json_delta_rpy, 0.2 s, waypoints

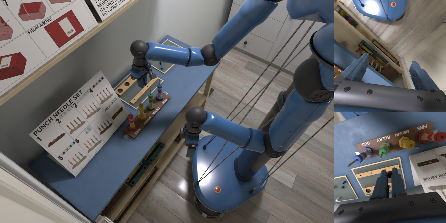R 572 -152 203, 0 0 -100, 62 78 0, 12. L 353 161 183, 0 0 -100, 0 100 0, 94. Base. Camera 472 628 1143, -2 -55 -84, -100 -1 3

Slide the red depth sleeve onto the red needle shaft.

{"right": {"position": {"x": 16.2, "y": 46.2, "z": 10.0}, "rotation": {"roll": 0.3, "pitch": -0.1, "yaw": 0.0}, "grip": 0.00}, "base": {"forward": -0.1, "left": -0.1, "turn_left": 0.0}}
